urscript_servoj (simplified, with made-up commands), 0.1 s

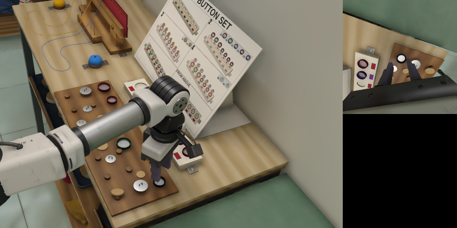R joints 55 101 -88 95 -79 91 -108, 772 -61 54, 2 0 -100, -52 -85 -1, 36. Torso joints 551. Camera 716 -663 774, 8 74 -67, 100 -2 10
servoj([0.9552, 1.7597, -1.5272, 1.6529, -1.3864, 1.5850, -1.8870])
rq_move(171)
set_torso([0.551])

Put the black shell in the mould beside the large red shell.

servoj([0.9651, 1.7488, -1.5313, 1.6556, -1.3901, 1.5859, -1.9475])
